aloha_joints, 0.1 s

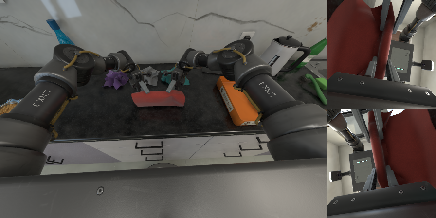R joints 90 5 -129 51 -37 110 107, 488 -50 114, -86 50 -8, 9 0 -100, 26. L joints 90 5 -130 51 -37 111 106, 489 55 113, -87 -50 -7, -8 0 100, 26. Torso joints 684. Base. Head -3 56. Camera 121 -4 517, 56 -3 -83, -5 -100 0
[1.572, 0.088, -2.271, 0.893, -0.649, 1.934, 1.842, 0.24, 1.569, 0.089, -2.245, 0.899, -0.637, 1.913, 1.871, 0.24, 0.684, 0.000, 0.000, 0.000, -0.054, 0.979]

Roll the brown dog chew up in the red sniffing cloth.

[1.569, 0.084, -2.271, 0.881, -0.646, 1.946, 1.852, 0.20, 1.562, 0.086, -2.244, 0.882, -0.635, 1.937, 1.881, 0.20, 0.684, 0.000, 0.000, 0.000, -0.054, 0.979]
